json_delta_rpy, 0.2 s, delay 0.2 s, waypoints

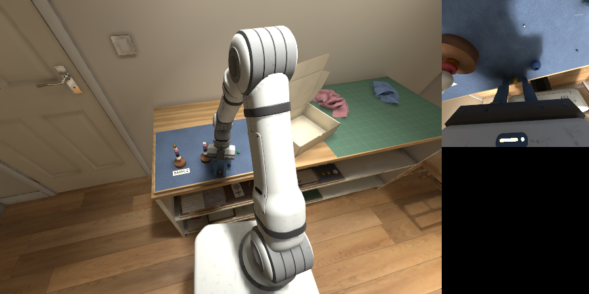R 383 113 819, -49 9 -86, -18 -98 -1, 29. Camera 0 143 1456, 63 -6 -77, -9 -100 0

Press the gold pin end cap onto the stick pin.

{"arm": {"position": {"x": 0.1, "y": -0.1, "z": -0.1}, "rotation": {"roll": -0.5, "pitch": -0.1, "yaw": 0.6}, "grip": 0.00}}
